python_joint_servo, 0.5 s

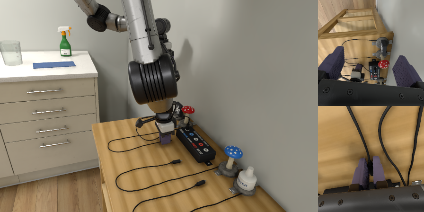R joints -11 33 -39 89 11 -57 70, 242 -281 855, 12 -7 -99, 48 88 0, 12. L joints 42 10 -71 87 44 -89 119, 445 -37 1091, 1 -8 -100, 79 -61 6, 94. Torso joints 760. Base. Camera -322 -729 1375, 67 59 -45, 69 -72 8
right.servo_j([-0.197, 0.570, -0.677, 1.552, 0.190, -0.994, 1.218])
right.gripper.move(0.012)
left.servo_j([0.727, 0.173, -1.231, 1.520, 0.759, -1.552, 2.083])
left.gripper.move(0.094)
torso.move(0.760)
base.move(0.000, 0.000, 0.000)

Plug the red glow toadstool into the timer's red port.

right.servo_j([-0.290, 0.608, -0.571, 1.635, 0.280, -0.858, 1.311])
right.gripper.move(0.000)
